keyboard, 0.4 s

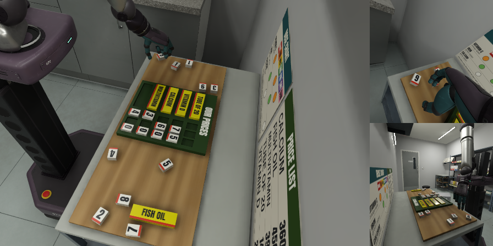R -64 614 805, -1 100 -1, 94 1 34, 48, tips 15 16 124, 24 78 125, 6 78 125, -10 40 66, -21 39 60. Base. Camera 682, 6 79 61, 100 -7 0

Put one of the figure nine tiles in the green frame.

> d7 f12 w31 q4
